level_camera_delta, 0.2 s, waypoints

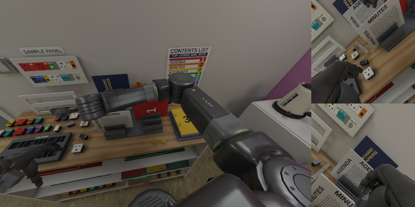R -241 369 370, -6 95 30, -30 -31 90, 14, tips 15 32 124, 21 61 126, 4 61 125, -12 61 122, -27 63 109. L -391 436 135, 0 100 0, 8 0 -100, 96, tips 15 12 123, 21 -106 124, 4 -106 125, -13 -107 122, -28 -104 102. Base. Camera 579, 1 67 74, 100 -1 0

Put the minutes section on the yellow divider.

R503500500500500500499i500500500m500500500r500500500l500500500 L500500500 B500500500
